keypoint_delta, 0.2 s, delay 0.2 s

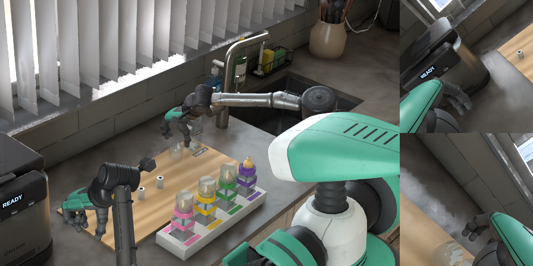R 2 1054 1725, 13 98 17, -76 -1 65, 60, tips 15 9 124, 24 84 125, 6 84 125, -10 40 66, -21 39 60. L -174 908 1092, 1 100 0, 77 -1 -64, 34, tips 15 -22 124, 23 -71 125, 6 -71 125, -10 -40 66, -22 -39 59. Base. Camera 1131, 4 51 86, 100 -7 0

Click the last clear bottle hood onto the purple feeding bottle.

R499532500491500507508501493t500506500i500493500m500494500r500500499l500500499 L500500500t500501500i500500500m500500500r500500500l500500500 B500500500
